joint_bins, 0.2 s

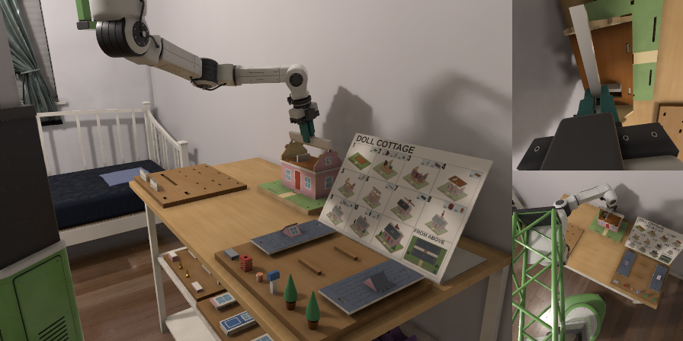R joints -3 70 85 77 -61 -80 49, 798 -368 1015, 20 -13 -97, -82 52 -24, 14. Torso joints 574. Base. Camera -511 -815 1314, 85 43 -29, 44 -90 -3

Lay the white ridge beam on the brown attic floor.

144 131 121 92 108 111 149 1 128 128 128 128
